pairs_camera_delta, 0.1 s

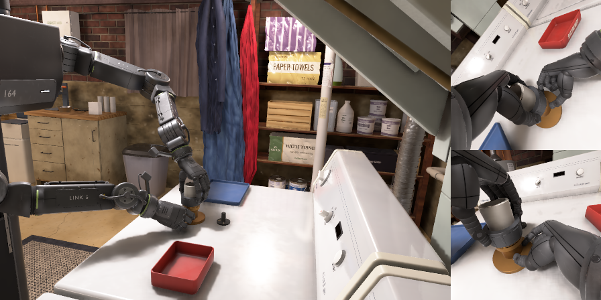R -114 199 910, 33 45 83, 90 11 -42, 11, tips 19 23 103, 17 56 103, 5 36 61, -8 34 54, -18 33 49. L -101 138 919, -4 97 25, -77 -19 61, 53, tips 13 -6 105, 18 -72 105, 3 -72 105, -11 -66 102, -23 -66 92. Base. Camera 424, 3 -97 -23

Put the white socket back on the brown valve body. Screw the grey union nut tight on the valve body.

R: position x=-1 y=+15 z=+5 rotation rx=-0.7 ry=-0.2 rz=+1.7 grip=+7 thumb thumb_x=-6 thumb_y=-4 thumb_z=+1 index index_x=-3 index_y=+4 index_z=+1 middle middle_x=+0 middle_y=+0 middle_z=+0 ring ring_x=+0 ring_y=+0 ring_z=-1 little little_x=+0 little_y=+0 little_z=+0 | L: position x=+1 y=+3 z=+2 rotation rx=-1.1 ry=+18.9 rz=+4.9 grip=-15 thumb thumb_x=-2 thumb_y=-13 thumb_z=-1 index index_x=-1 index_y=+10 index_z=+0 middle middle_x=+0 middle_y=+7 middle_z=-1 ring ring_x=+0 ring_y=+2 ring_z=+0 little little_x=+0 little_y=+0 little_z=+0 | base forward=+0 left=+0 turn_left=+0.0
